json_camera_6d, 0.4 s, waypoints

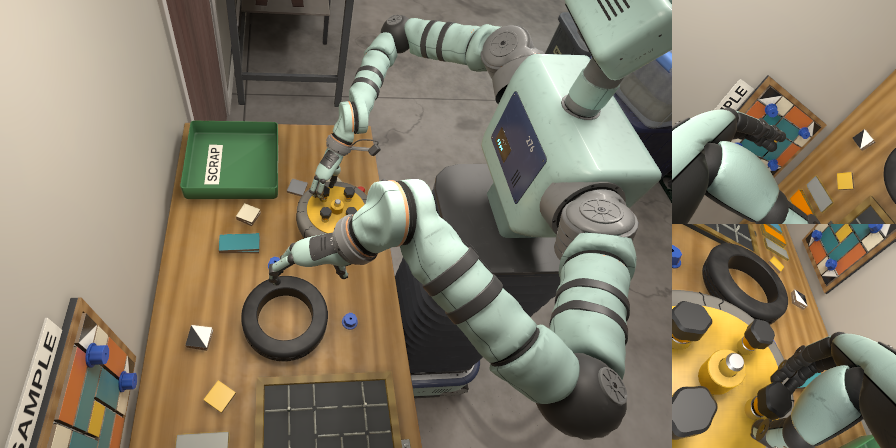R -27 -88 1136, -7 55 83, -66 60 -45, 32, tips 12 17 104, 20 62 106, 6 62 105. L -38 76 656, -8 56 83, 99 -1 11, 81, tips 13 10 103, 20 -89 104, 5 -89 105. Base. Camera 1898, 9 -56 -83
{"right": {"position": [-0.027, -0.088, 1.136], "rotation": [0.749, 0.582, -0.318, -0.659, 0.600, -0.454], "gripper": 0.032, "thumb": [0.012, 0.017, 0.104], "index": [0.020, 0.062, 0.106], "middle": [0.006, 0.062, 0.105]}, "left": {"position": [-0.038, 0.076, 0.656], "rotation": [-0.071, -0.831, 0.551, 0.994, -0.012, 0.109], "gripper": 0.081, "thumb": [0.013, 0.010, 0.103], "index": [0.020, -0.089, 0.104], "middle": [0.005, -0.089, 0.105]}, "base": [0.000, 0.000, 0.000]}

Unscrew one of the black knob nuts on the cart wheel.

{"right": {"position": [-0.028, -0.089, 1.134], "rotation": [-0.042, 0.825, -0.564, -0.995, -0.084, -0.047], "gripper": 0.031, "thumb": [0.012, 0.018, 0.104], "index": [0.020, 0.060, 0.106], "middle": [0.005, 0.061, 0.105]}, "left": {"position": [-0.038, 0.075, 0.657], "rotation": [-0.071, -0.831, 0.552, 0.994, -0.011, 0.111], "gripper": 0.081, "thumb": [0.013, 0.010, 0.103], "index": [0.020, -0.089, 0.104], "middle": [0.005, -0.089, 0.105]}, "base": [0.000, 0.000, 0.000]}
